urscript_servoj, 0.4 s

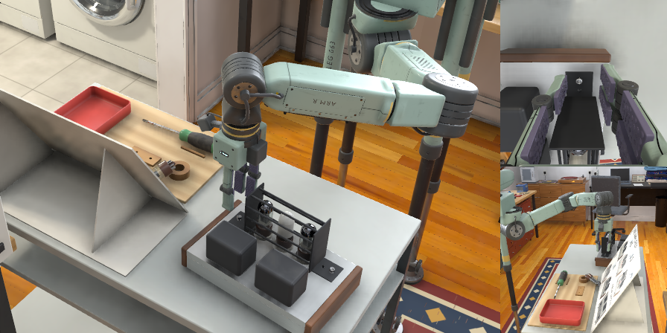R joints -41 105 77 97 73 100 41, 719 -84 105, -1 -1 -100, -98 18 0, 38. Torso joints 607. Base. Camera 1631 356 1037, -69 -32 -65, -45 89 4
servoj([-0.7187, 1.8247, 1.3431, 1.6897, 1.2771, 1.7529, 0.7193])
rq_move(175)
set_torso([0.607])
set_base([0.000, 0.000, 0.0000])

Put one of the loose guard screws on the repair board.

servoj([-0.7169, 1.8227, 1.3528, 1.6736, 1.2926, 1.7540, 0.7386])
